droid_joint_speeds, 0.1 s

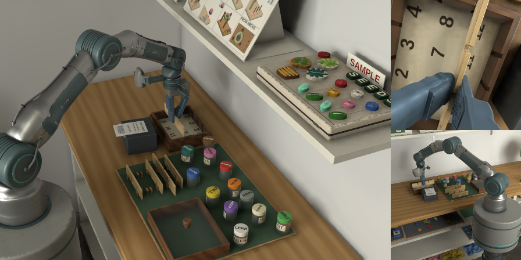R joints 8 57 64 -2 61 -58, 721 -110 70, -4 -3 -100, -77 64 1, 4. Torso joints 180. Base. Camera -811 -1006 1201, 74 39 -56, 47 -88 1

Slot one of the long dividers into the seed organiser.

[0.00, 0.01, 0.01, 0.03, -0.05, -0.01, 1.00, 0.000, 0.000, 0.000, 0.00]
